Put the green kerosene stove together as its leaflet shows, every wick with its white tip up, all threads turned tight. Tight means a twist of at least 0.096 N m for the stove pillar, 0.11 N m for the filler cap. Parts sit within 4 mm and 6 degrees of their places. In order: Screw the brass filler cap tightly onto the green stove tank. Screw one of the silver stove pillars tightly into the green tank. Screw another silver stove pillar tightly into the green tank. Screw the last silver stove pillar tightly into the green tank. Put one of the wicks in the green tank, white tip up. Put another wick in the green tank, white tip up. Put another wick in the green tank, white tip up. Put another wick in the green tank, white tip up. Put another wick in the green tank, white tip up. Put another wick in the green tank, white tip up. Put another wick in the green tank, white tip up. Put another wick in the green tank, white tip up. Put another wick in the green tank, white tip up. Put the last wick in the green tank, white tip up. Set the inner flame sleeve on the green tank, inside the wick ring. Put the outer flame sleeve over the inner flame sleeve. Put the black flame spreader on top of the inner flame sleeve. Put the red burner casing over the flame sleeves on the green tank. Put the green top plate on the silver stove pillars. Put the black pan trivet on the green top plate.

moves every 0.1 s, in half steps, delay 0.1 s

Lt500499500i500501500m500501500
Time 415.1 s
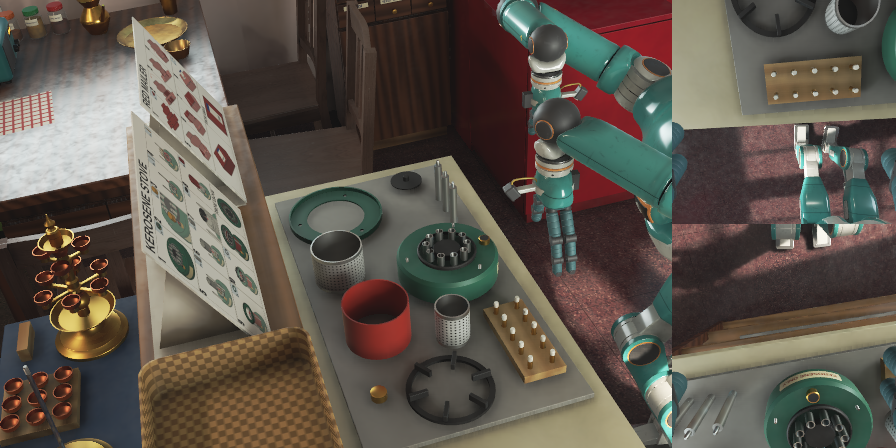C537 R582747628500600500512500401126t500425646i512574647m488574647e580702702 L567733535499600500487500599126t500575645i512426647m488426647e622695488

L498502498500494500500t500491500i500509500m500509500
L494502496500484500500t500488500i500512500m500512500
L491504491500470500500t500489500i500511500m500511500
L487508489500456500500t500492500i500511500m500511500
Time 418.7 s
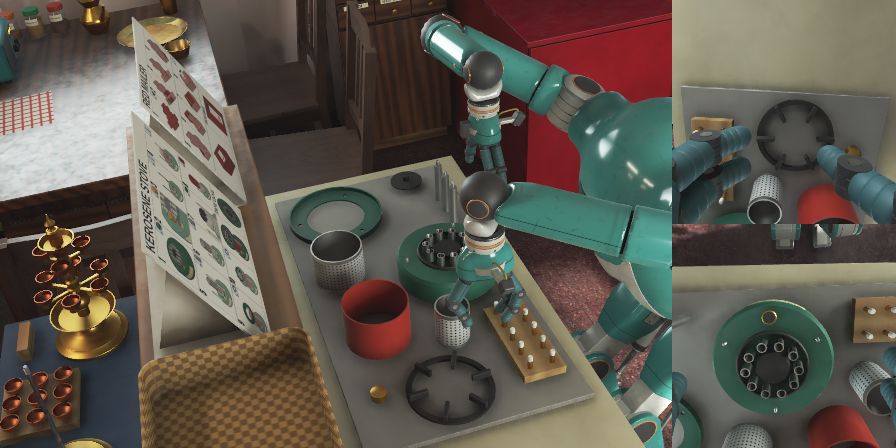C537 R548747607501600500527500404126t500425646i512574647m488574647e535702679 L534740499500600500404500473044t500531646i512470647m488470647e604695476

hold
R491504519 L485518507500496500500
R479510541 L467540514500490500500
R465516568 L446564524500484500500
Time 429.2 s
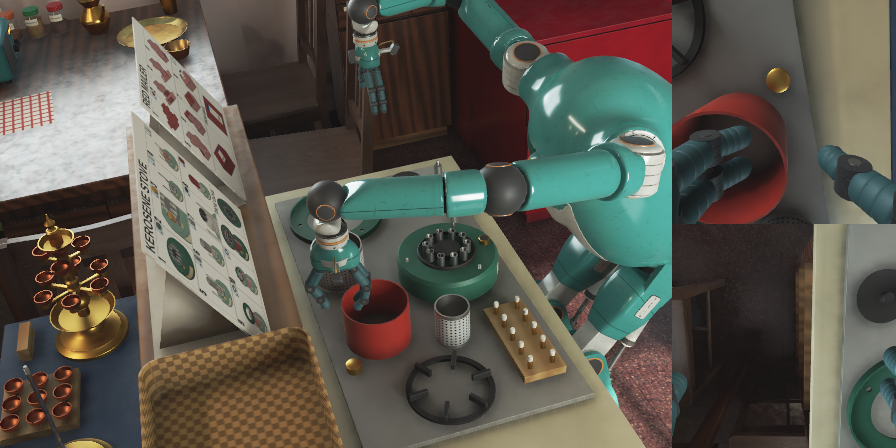C537 R493764732500600500526500404126t500425646i512574647m488574647e555715772 L474776542500600500401500516044t500531646i512470647m488470647e548718548

L506602468500530500500
L503608490
L500590500
L500562500
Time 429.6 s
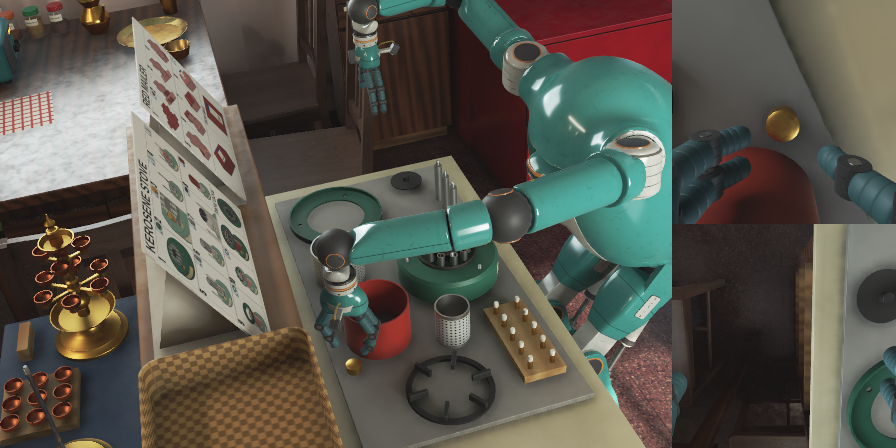C537 R493764732500600500526500404126t500425646i512574647m488574647e555715772 L475797539500600500403500524044t500531646i512470647m488470647e549728544

L500530502
hold
L500500500
hold
L500502500
L502508500
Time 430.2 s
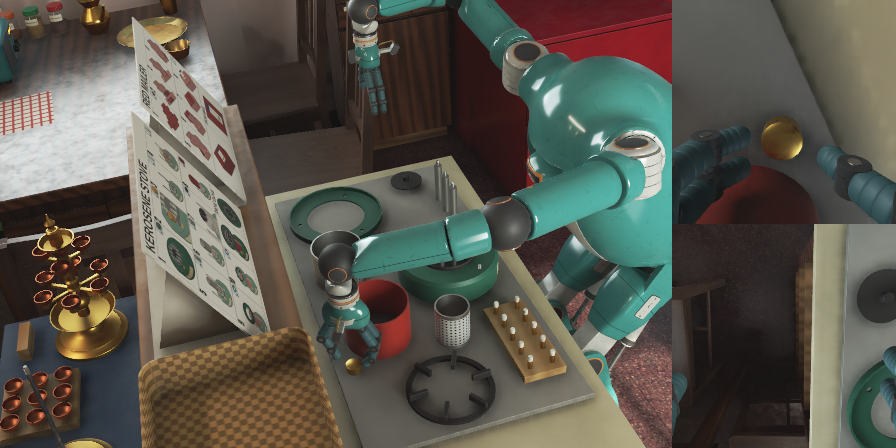C537 R493764732500600500526500404126t500425646i512574647m488574647e555715772 L475799539500600500403500524044t500531646i512470647m488470647e549730544

L504516500
L502522500
L500524500
L500514500
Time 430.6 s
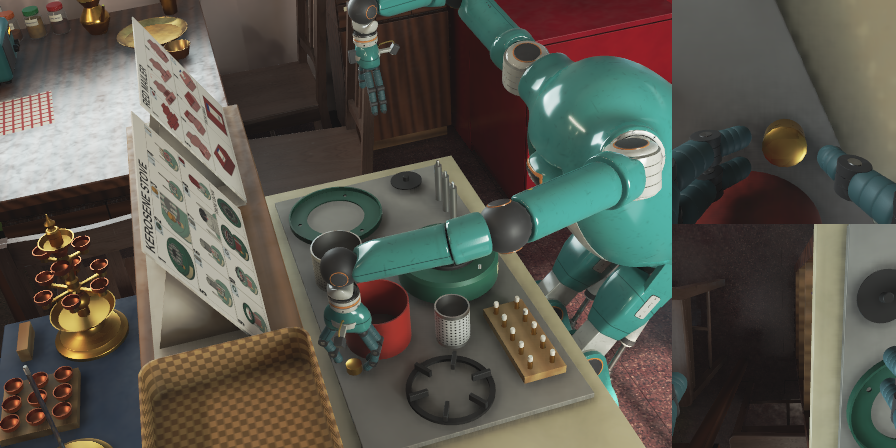C537 R493764732500600500526500404126t500425646i512574647m488574647e555715772 L475803540500600500403500524044t500531646i512470647m488470647e549732543

hold
hold
Lt500496500i500505500m500505500
Lt500495500
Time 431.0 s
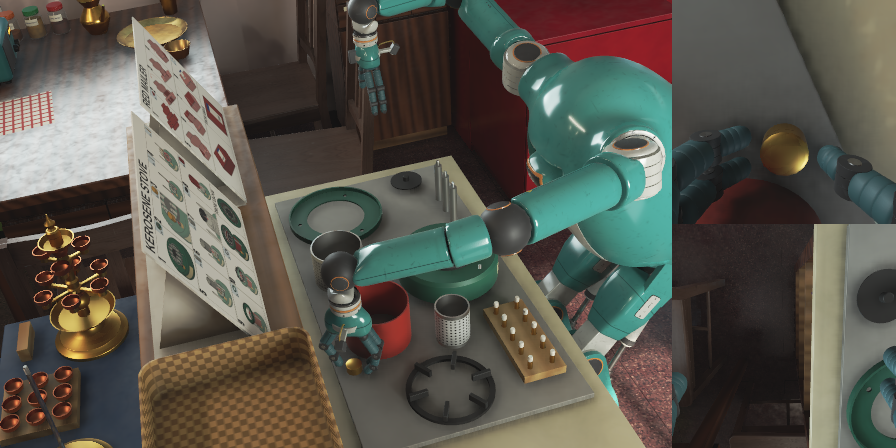C537 R493764732500600500526500404126t500425646i512574647m488574647e555715772 L475804540500600500403500524042t500531646i512471647m488471647e549732543

Lt500495500i500505500m500505500
Lt500495500i500505500m500505500
Lt500495500i500505500m500505500
Lt500495500i500506500m500506500
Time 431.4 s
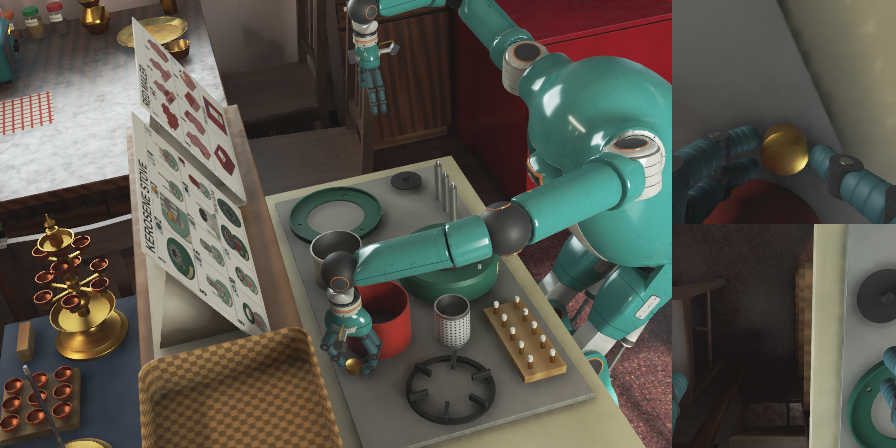C537 R493764732500600500526500404126t500425646i512574647m488574647e555715772 L475804540500600500403500524029t500524646i512478647m488478647e549732543

Lt500495500i500506500m500506500
Lt500500499i500501500m500506500
Lt500498499i500502499m500501499
Lt500494498i500505498m500502498
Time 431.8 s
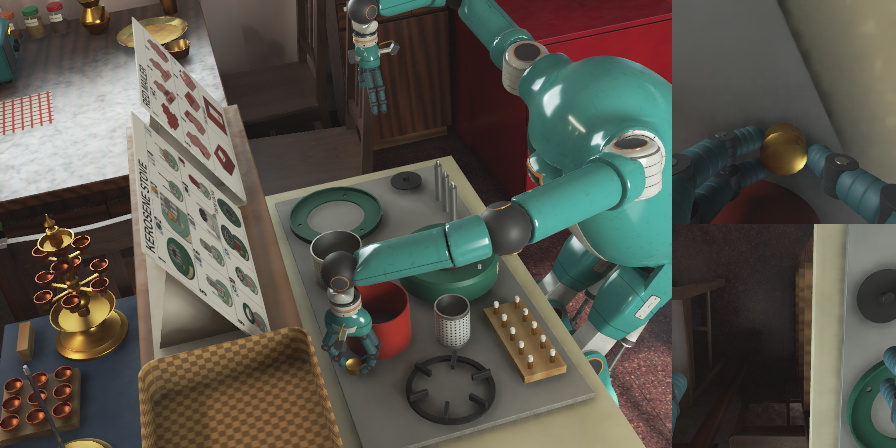C537 R493764732500600500526500404126t500425646i512574647m488574647e555715772 L475804540500600500403500524026t500524646i512479647m488482647e549732543

Lt500490497i500507498m500504498
Lt500492498i500506498
L500496500
L498478500
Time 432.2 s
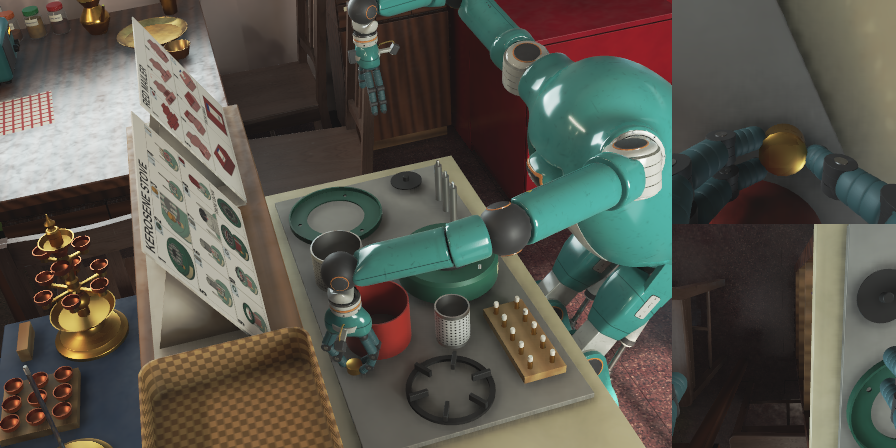C537 R493764732500600500526500404126t500425646i512574647m488574647e555715772 L475804540500600500403500524024t500522645i512479647m488482646e549732543

L498452500
L500420500
L502396500e506444504
L506388506500498500500t500492498i500507498m500505499e510438507
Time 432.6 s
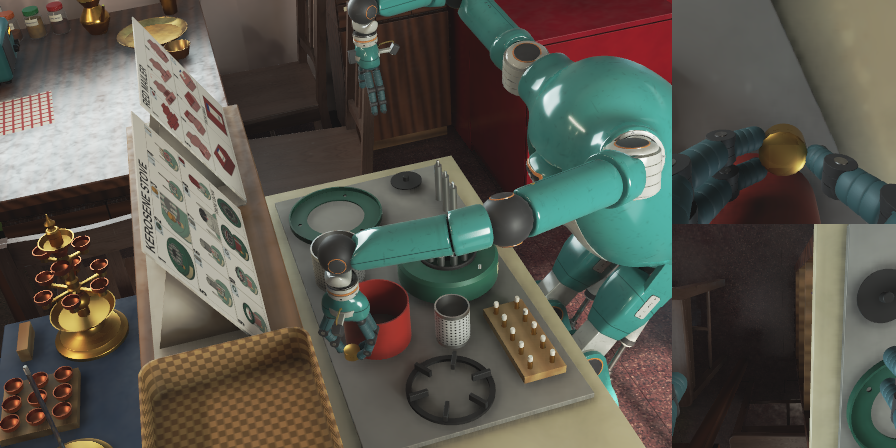C537 R493763732500600500526500404126t500425646i512574647m488574647e555715772 L475788539500600500403500524024t500522645i512479647m488482646e550724544

L513392515500492500500i500508498
L535416535500480498500t500490497m500506498
L558442557500470498500
L575474570498462500500
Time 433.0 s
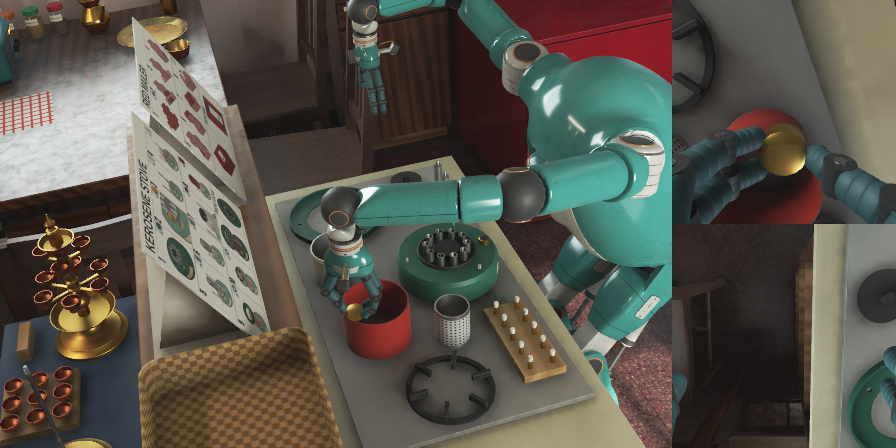C537 R493764732500600500526500404126t500425646i512574647m488574647e555715772 L483769547500600500401500510024t500522646i512479647m488482646e557711539

L582498578500456500500t500491497i500509497
L584510583500456498500e546466473
L584512583500456498500e537470483
L584512583502454498500e531474488
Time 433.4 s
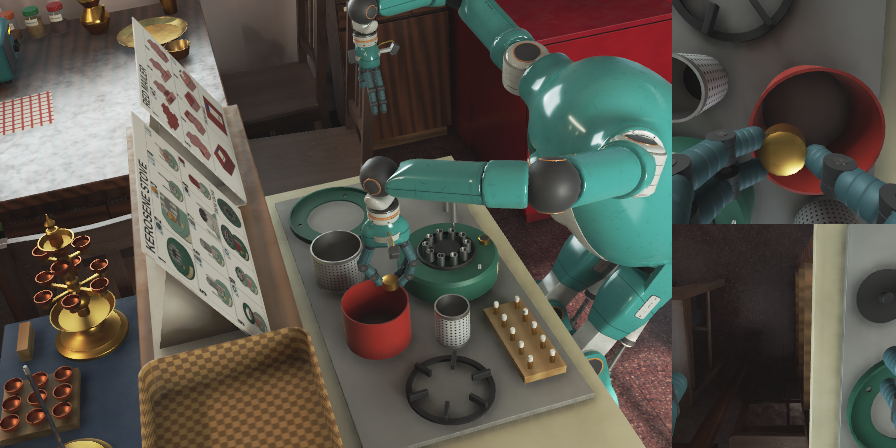C537 R493764732500600500526500404126t500425646i512574647m488574647e555715772 L503770567499600499404499473024t500522646i512480647m488482646e568703533

L584514581502454498500e525476494
L582512580500454500500e518476501
L582512580500454498500e512476507
L582512582500456498500e505474514
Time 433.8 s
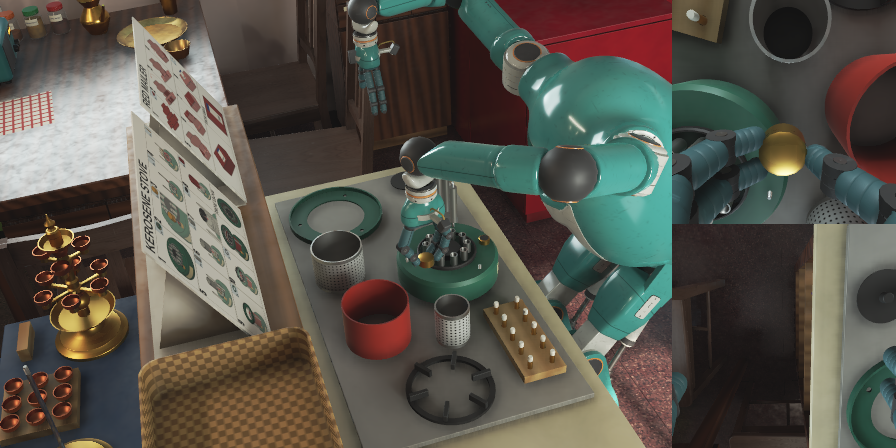C537 R493764732500600500526500404126t500425646i512574647m488574647e555715772 L519773583500600499416499446024t500522646i512480647m488482646e572697533

L582510582500456500500e498472522
L582512580500454498500e492472527
L582512580502454498500e482484529
L578520576502456500500e473492534
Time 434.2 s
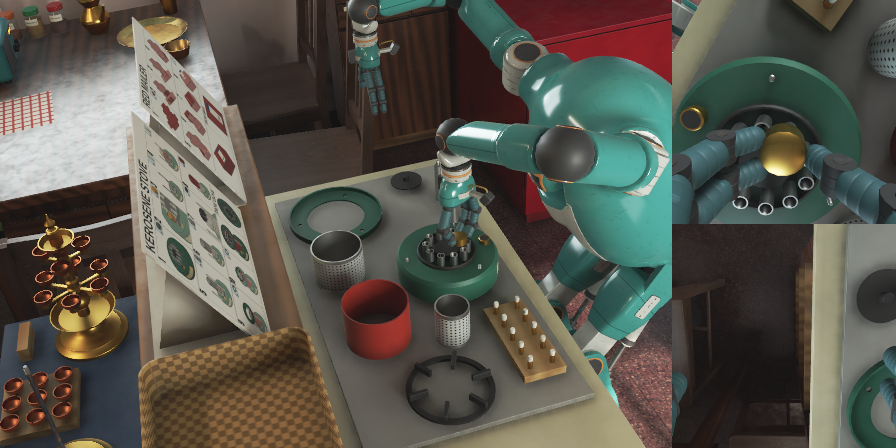C537 R493763732500600500526500404126t500425646i512574647m488574647e555715772 L537775601500600500439499421024t500522646i512480647m488482646e570692539

L573530572500458500500e466486548
L552538550500470498500e468490546
L528540526502484498500
L511526511
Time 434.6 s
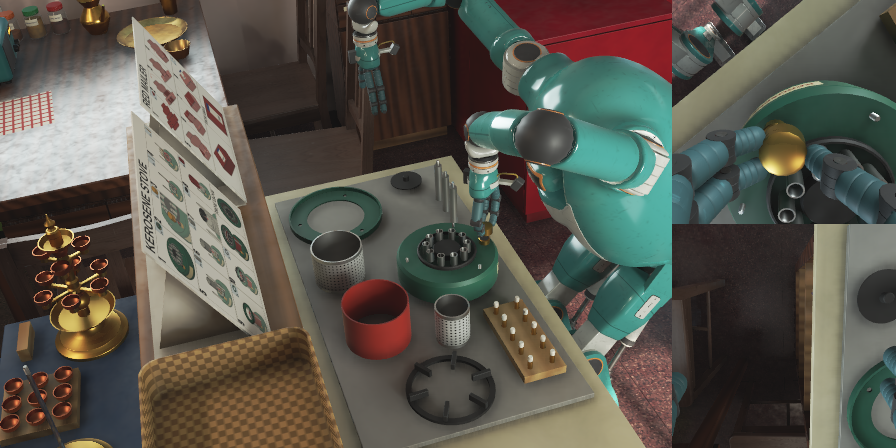C537 R493764732500600500526500404126t500425646i512574647m488574647e555715772 L549783612500600500458500409024t500522646i512480647m488482646e564690548

hold
hold
L498500500
hold
hold
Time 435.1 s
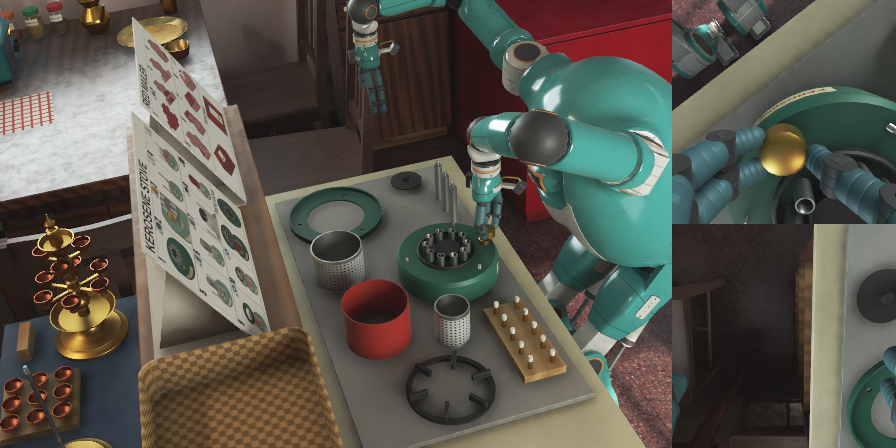C537 R493764732500600500526500404126t500425646i512574647m488574647e555715772 L550784613500600500458500409024t500522646i512480647m488482646e563691548

hold
L498500500
hold
hold
hold
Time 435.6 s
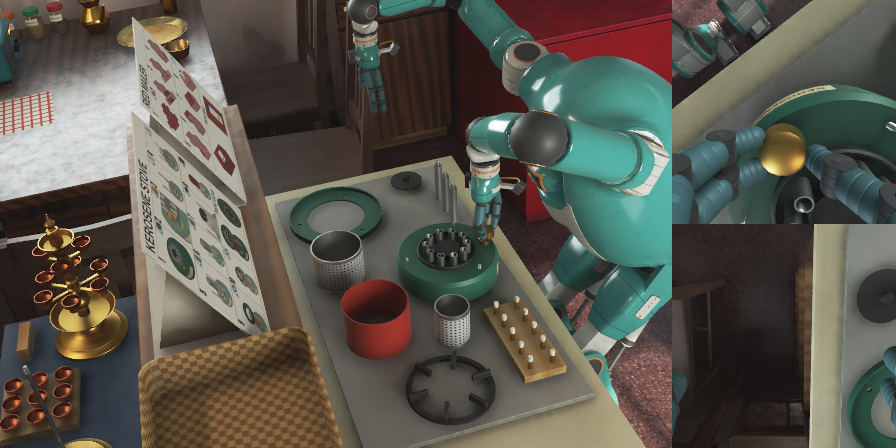C537 R493764732500600500526500404126t500425646i512574647m488574647e555715772 L549784613500600500458500409024t500522646i512480647m488482646e563691548

hold
L496502502
L494504502
L494508502
L496510502
L498510500
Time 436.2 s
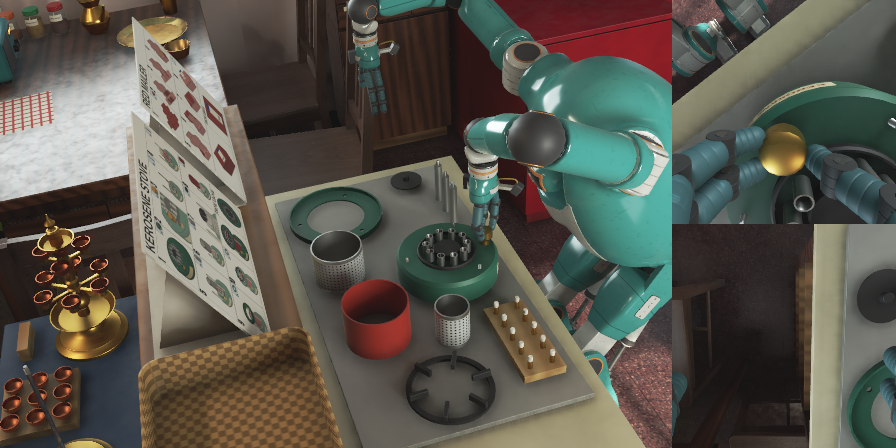C537 R493764732500600500526500404126t500425646i512574647m488574647e555715772 L548786613500600500458500409024t500522646i512480647m488482646e562692549

L498510500
L500510500
L500510500
L500506500
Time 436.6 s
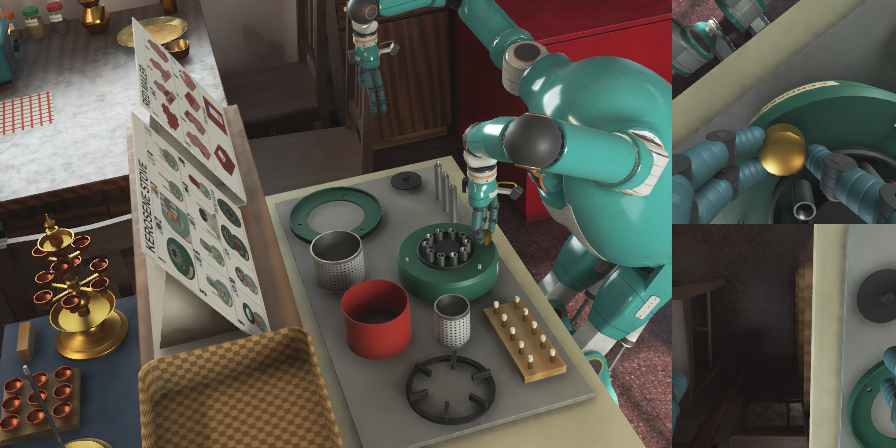C537 R493764732500600500526500404126t500425646i512574647m488574647e555715772 L548788613500600500458500409024t500522645i512480647m488482646e560693549

hold
L500500500
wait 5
L498500500500546500500t500490497m500506499
L498500502500594500500
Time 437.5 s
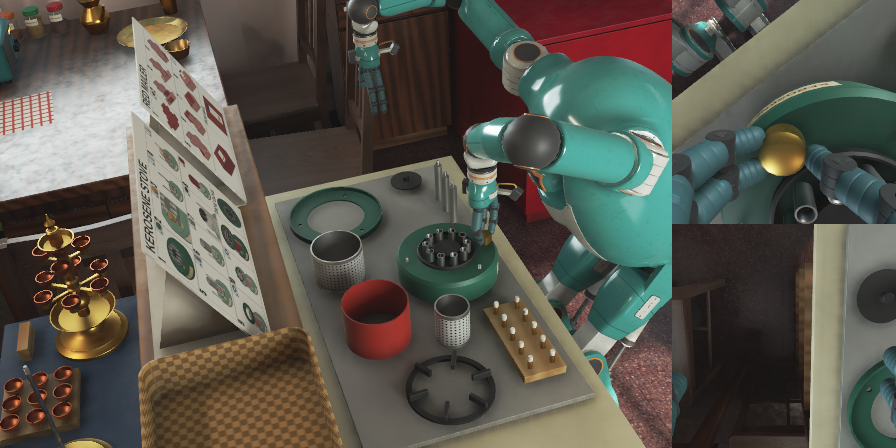C537 R493764732500600500526500404126t500425646i512574647m488574647e555715772 L548788613500600500446500416024t500521645i512480647m488482646e560694549

L498500502500608500500e492518493
L498500504502610500500i500510497
L500500504502612500500m500507498e492518493
L500500502502612500500
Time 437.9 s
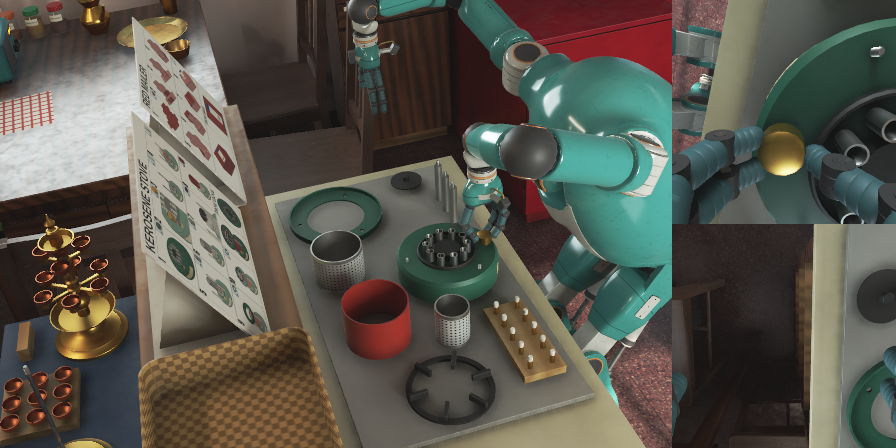C537 R493764732500600500526500404126t500425646i512574647m488574647e555715772 L548788614500600500404500474023t500521645i512479647m488482647e558698547

L500500504500612502500e492516495
L500500504500610502500
L500500502502612500500e496516494
L500500502502612500500
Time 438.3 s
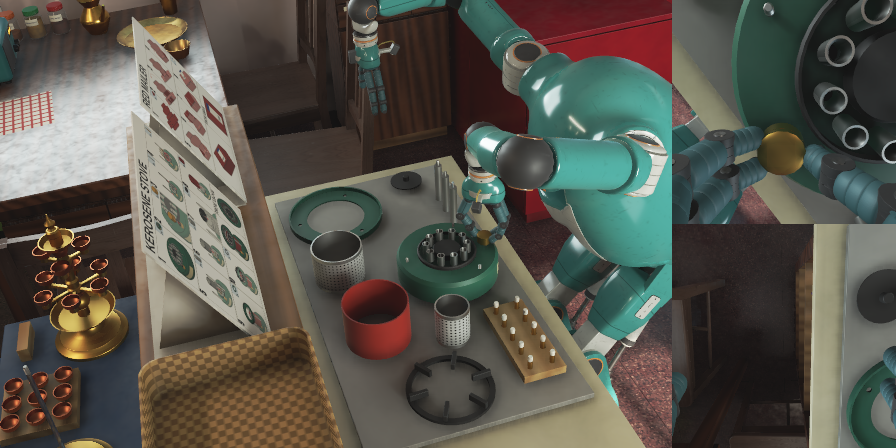C537 R493764732500600500526500404126t500425646i512574647m488574647e555715772 L548788614500600500423500563023t500520645i512479647m488481647e557702545

L500500502502612500500
L500500502502612500500e496516498
L500500502502612500500
L500500502502614500500e498510496
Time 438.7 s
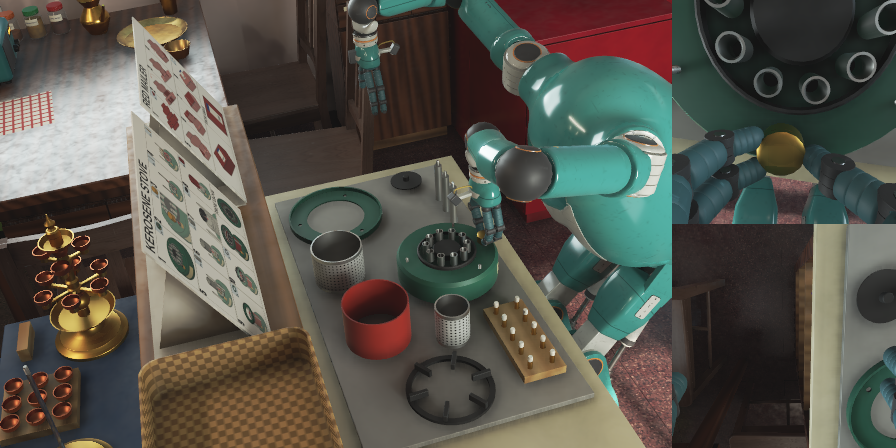C537 R493763732500600500526500404126t500425646i512574647m488574647e555715772 L549788614500600500486500599023t500520645i512479647m488481647e556706544

L500500502502612500500
L500500502502612500500
L500500502502612500500e496518494
L500498502502612500500
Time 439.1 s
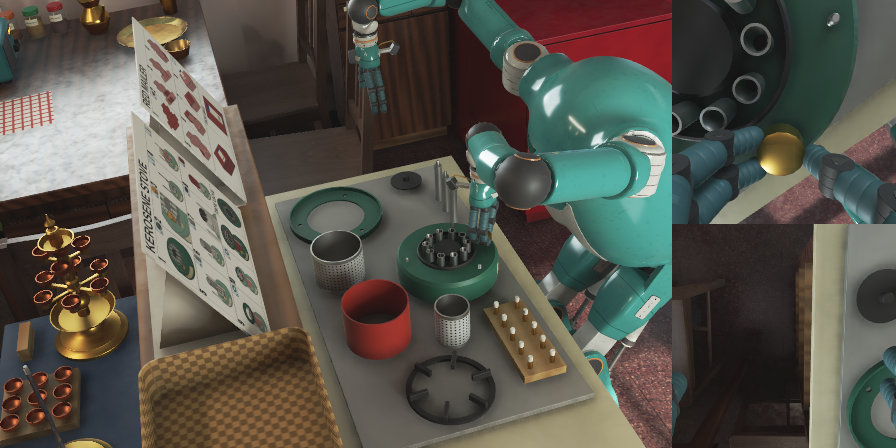C537 R493763732500600500526500404126t500425646i512574647m488574647e555715772 L549788613500600500573500569023t500521645i512479647m488481647e556709542

L500500500502612500500e501512492
L498500500502612500500
L498498500500612500500e498512496
L498500500500612498500
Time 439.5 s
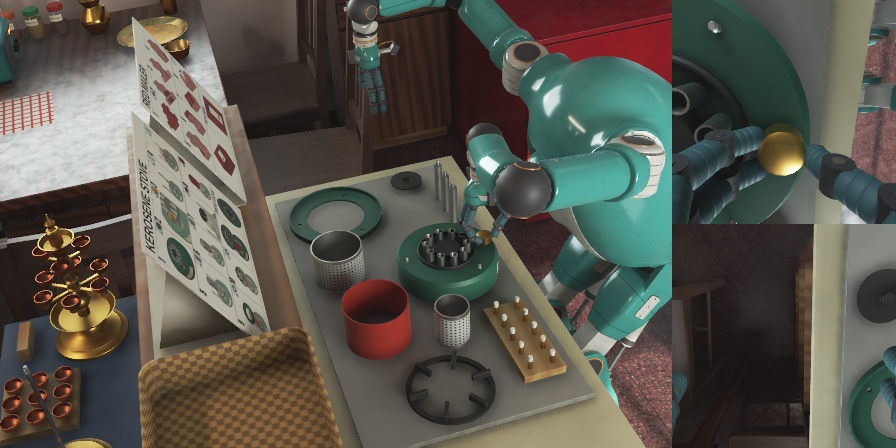C537 R493764732500600500526500404126t500425646i512574647m488574647e555715772 L549788613499600500600501501023t500521645i512479647m488481647e556712541

L498500500500612498500e498510494
L498498500502612500500
L498500502502612500500e498512498
L498500502500604498500
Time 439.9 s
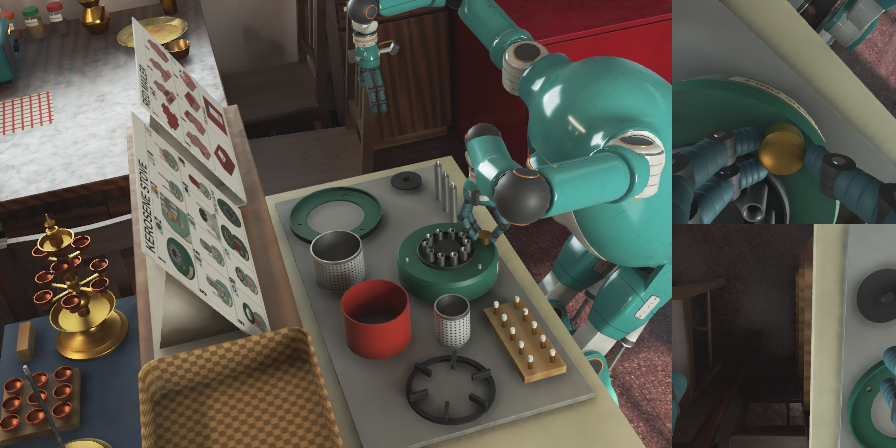C537 R493764732500600500526500404126t500425646i512574647m488574647e555715772 L548788613499600500567501426023t500521646i512479647m488482647e555715539

L500498500500566500500t500492497i500509498m500506498
L500498500500524500500t500493497i500507498m500504498
Li500508498
Lt500492497i500509497m500506498
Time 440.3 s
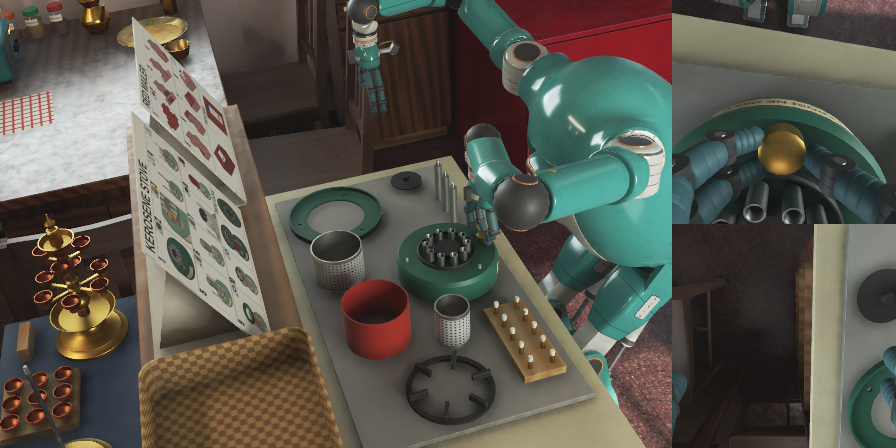C537 R493764732500600500526500404126t500425646i512574647m488574647e555715772 L548788613500600500533500406024t500521645i512479647m488482646e555716539

Lt500493498i500507498m500505499
L500498500500498500500t500498500i500502500m500502500
L502496500500496500500t500501500i500499500m500499500
L502496500500494500500t500502500i500498500m500498500
L500496500500486500500t500503500i500497500m500497500
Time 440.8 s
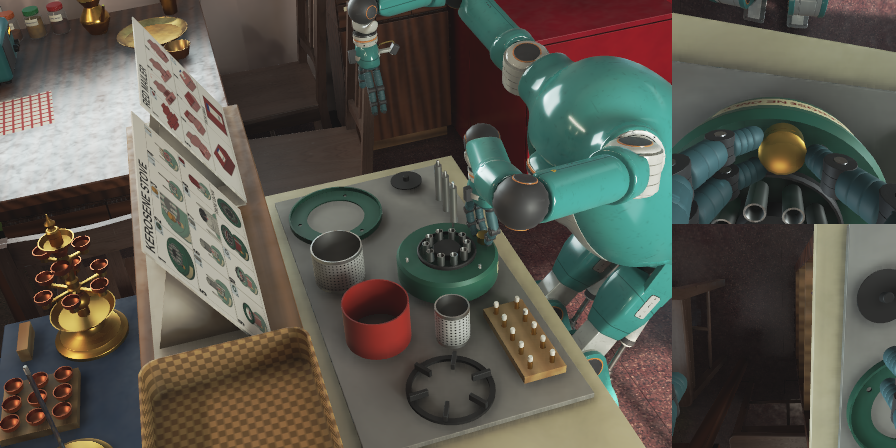C537 R493764732500600500526500404126t500425646i512574647m488574647e555715772 L548788613500600500536500407027t500523646i512477647m488480647e555716539

L502490502500448500500t500504500i500496500m500496500e504482504
L504484502498408500500m500495500e506472504
L504488502498390500500e504478506
L500496502500386500500e504484504
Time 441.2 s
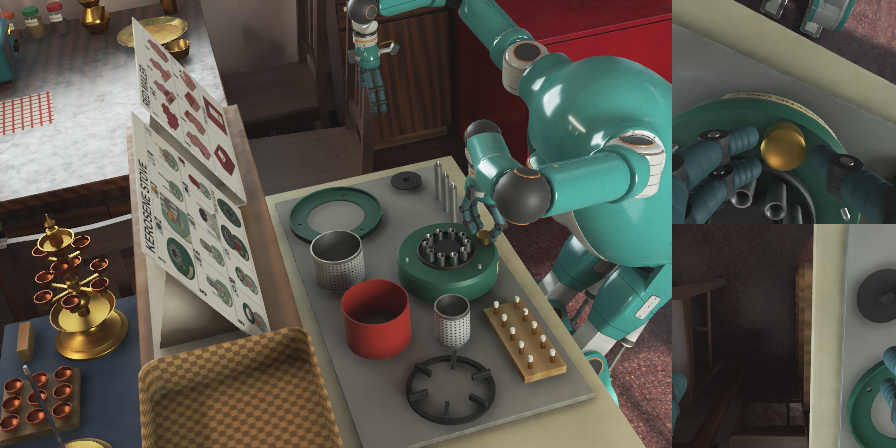C537 R493764732500600500526500404126t500425646i512574647m488574647e555715772 L549786613500600500575500433035t500527646i512474647m488476647e556712540

L500500502500384500500i500500499
L500502500500386500500e504486506
L500500500498386500500
L500500502498384500500e502484506
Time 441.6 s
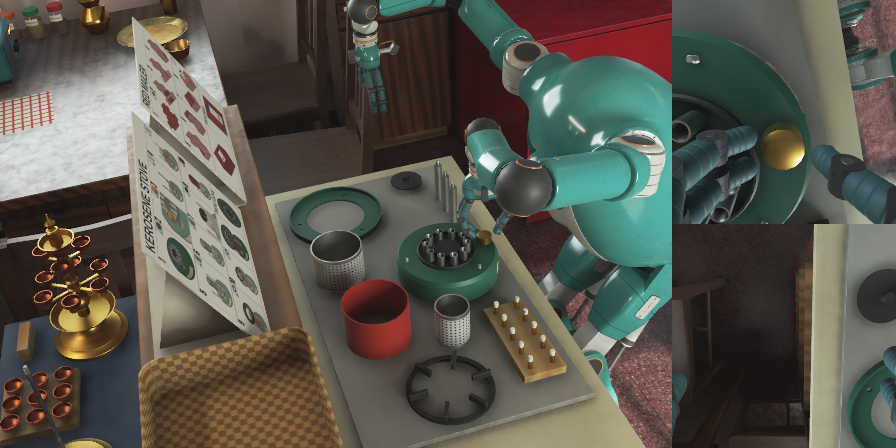C537 R493764732500600500526500404126t500425646i512574647m488574647e555715772 L549786613500600500599500514036t500527646i512474647m488474647e557708541

L500500502500386500500
L500500500500386500500e506482506
L500500500498384500500
L500500500498386500500e505478508
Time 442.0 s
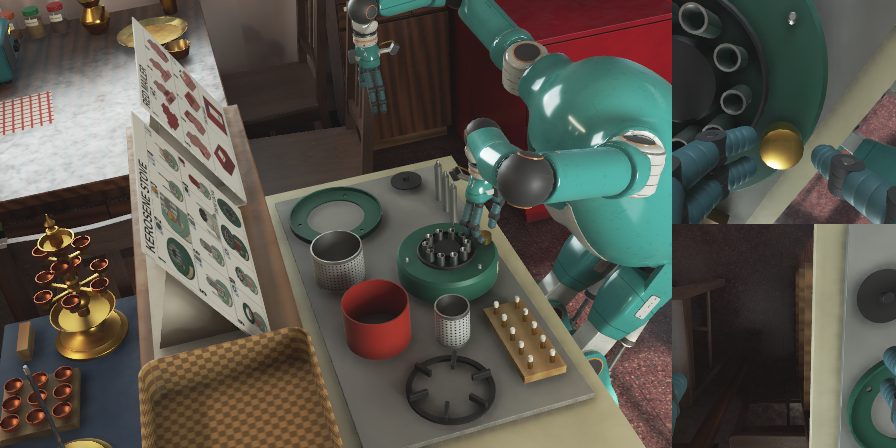C537 R493764732500600500526500404126t500425646i512574647m488574647e555715772 L549786614500600500553500585036t500527646i512474646m488474647e557705543

L498500502500386502500
L498498500498386502500
L500500500498386500500e503482508
L500500500500386500500
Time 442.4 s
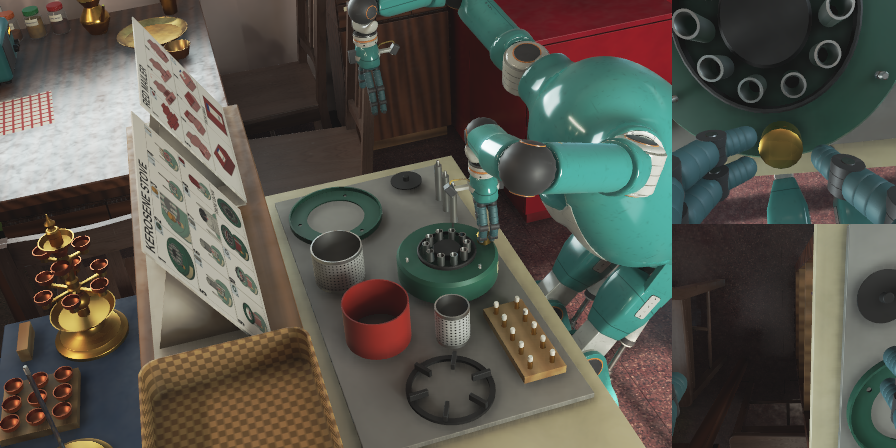C537 R493764732500600500526500404126t500425646i512574647m488574647e555715772 L548785614500600500469500595036t500527646i512474646m488474647e558701545

L498500500500386500500e507478509
L500500498500386500500
L500500500498386500500e507476511
L500500498498384500500
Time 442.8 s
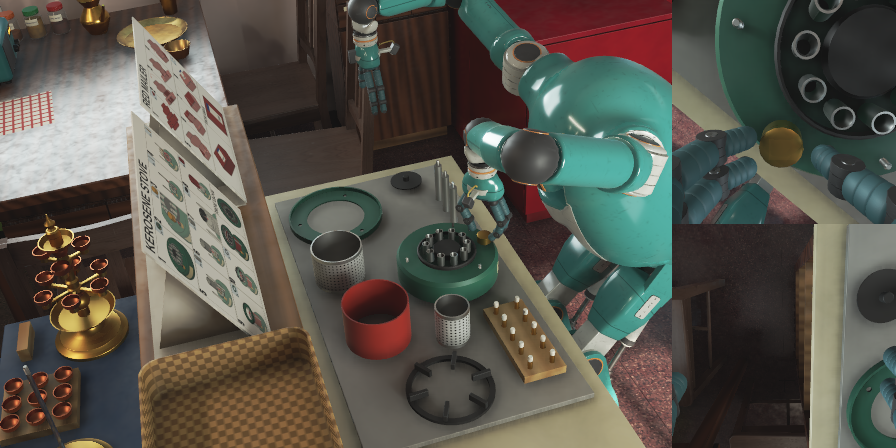C537 R493764732500600500526500404126t500425646i512574647m488574647e555715772 L548786613500600500408500538036t500527646i512474646m488474647e560696546

L500500500498384500500
L500500498500386500500e509476513
L500500498500386500500
L500500500498384500500
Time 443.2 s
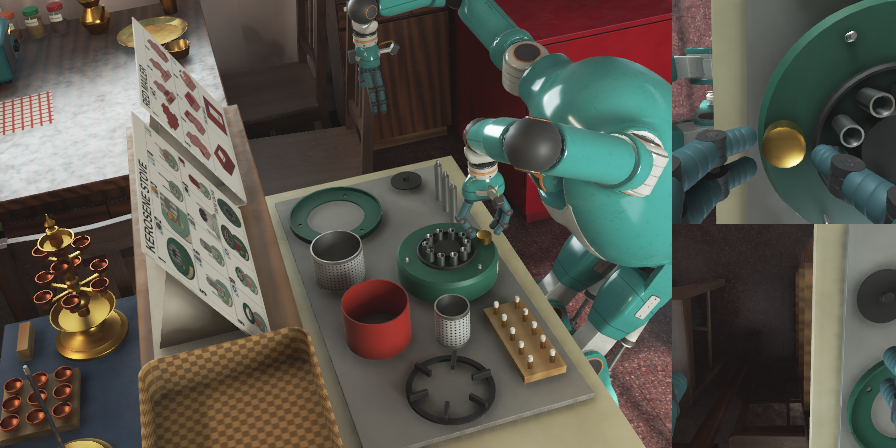C537 R493763732500600500526500404126t500425646i512574647m488574647e555715772 L548785613500600500411500453036t500527646i512474646m488474647e562691549

L502508500498386500500e504478520
L502514500500394500500e504478522
L500510500500432500500e501488514
hold
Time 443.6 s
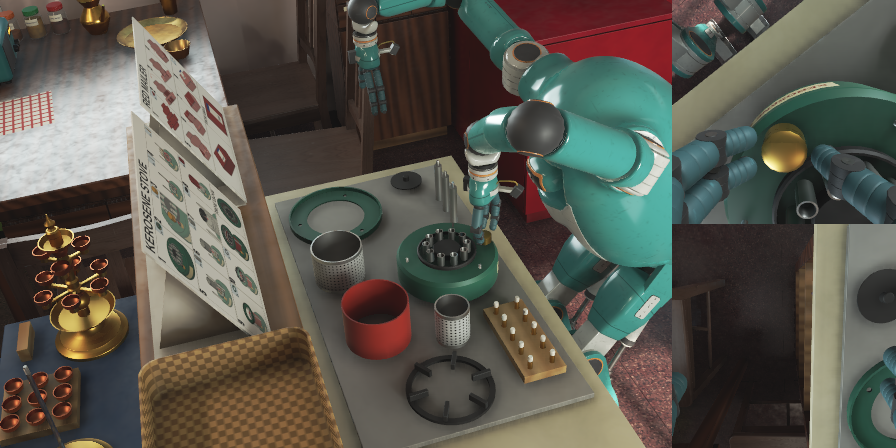C537 R493764732500600500526500404126t500425646i512574647m488574647e555715772 L548787613500600500471500404036t500527646i512474646m488474647e562687553

hold
hold
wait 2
L502500500
hold
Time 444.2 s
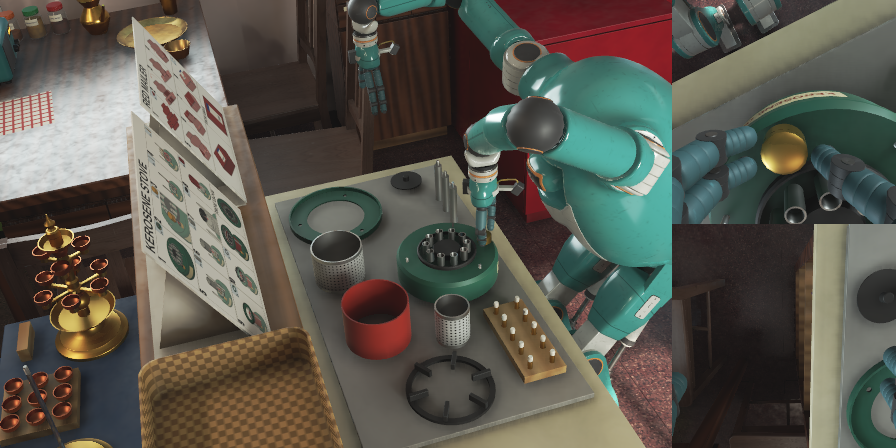C537 R493764732500600500526500404126t500425646i512574647m488574647e555715772 L548788613500600500475500403036t500527646i512474646m488474647e562687553

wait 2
Lt500494500i500505500m500506500
hold
Lt500494500m500506500
Lt500500499i500505500m500506499
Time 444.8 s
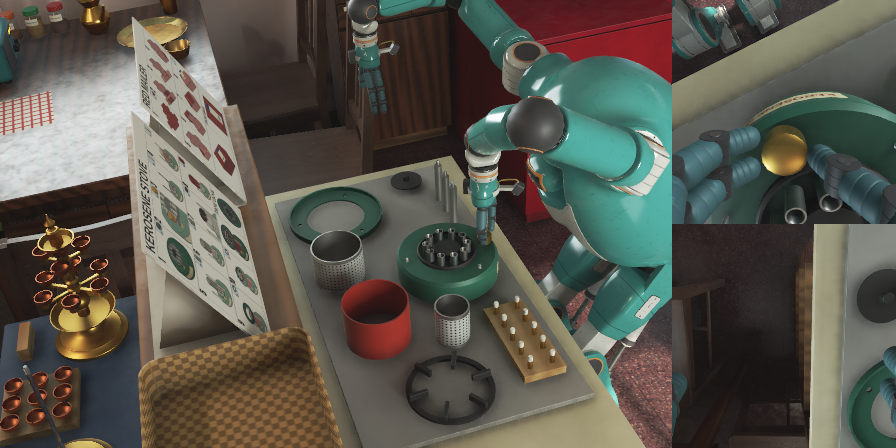C537 R493764732500600500526500404126t500425646i512574647m488574647e555715772 L548787613500600500475500403028t500524646i512478646m488479647e562687553

Li500505500m500506499
Li500505500m500501499
Li500502500
Lt500495499i500501499m500503499
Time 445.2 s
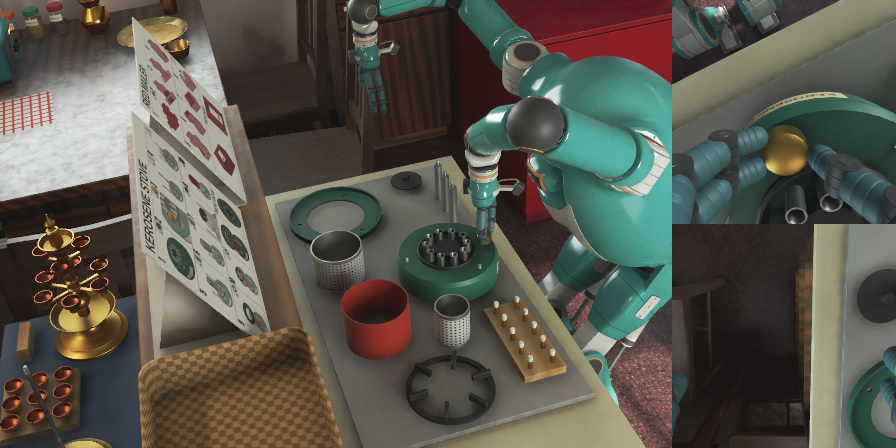C537 R493764732500600500526500404126t500425646i512574647m488574647e555715772 L549787613500600500475500403025t500524645i512481647m488481646e562687553

Lt500492498i500504498m500506498
Lm500507498
L500500500500526500500
L500500500500572500500
L500500500500604500500
L498500500502614500500e493522483
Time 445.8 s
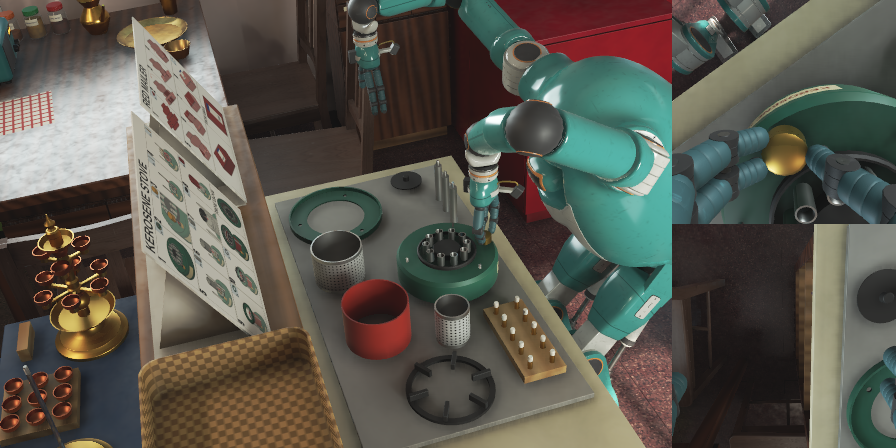C537 R493764732500600500526500404126t500425646i512574647m488574647e555715772 L549787613500600500443500418024t500523645i512482646m488482646e561691551

L498500500502616500500
L498500500502616500500t500492498i500506499
L498500502500616500500t500491497i500506498m500508498e493520489
L498500502500614500500i500507498
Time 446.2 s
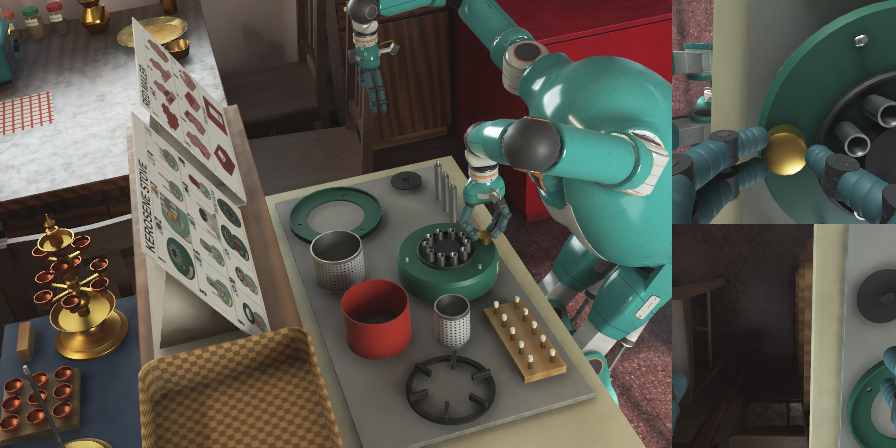C537 R493764732500600500526500404126t500425646i512574647m488574647e555715772 L548788613500600500400500491024t500522645i512482646m488481646e560695547

L498500502502616500500e495518492
L498500502502616500500
L498500504502616500500
L498500504502614500500e494516494
